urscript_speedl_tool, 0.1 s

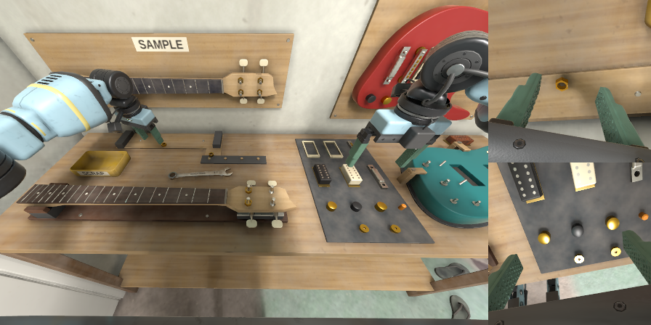R 311 288 281, 0 100 0, 100 0 -1, 110. L -336 390 496, 6 99 16, -94 0 35, 60. Base. Camera 1304, 0 72 69, 100 0 0

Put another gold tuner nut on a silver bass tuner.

speedl(in_tool([0.000, 0.000, 0.000, 0.00, 0.00, 0.00]), a=5) # right
rq_move(2) # right
speedl(in_tool([-0.022, -0.011, 0.024, -0.04, 0.00, -0.27]), a=5) # left
rq_move(115) # left
set_base([0.000, 0.000, 0.00])
